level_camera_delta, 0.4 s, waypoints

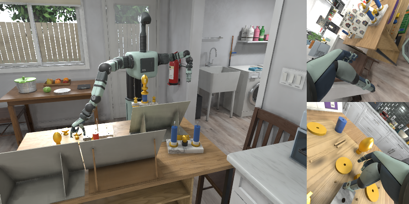R -505 672 1177, 5 98 -18, -95 -1 -32, 49, tips 13 -2 104, 12 81 105, 5 36 62, -9 34 55. L 335 459 1892, 1 100 0, 12 0 99, 81, tips 13 10 103, 18 -89 104, 3 -90 105, -11 -90 102. Base. Camera 1507, 0 34 94, 100 -1 0

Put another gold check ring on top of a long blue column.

R493530469500500500492t500507500i500496500m500500500r500500500 L500500499 B500500500
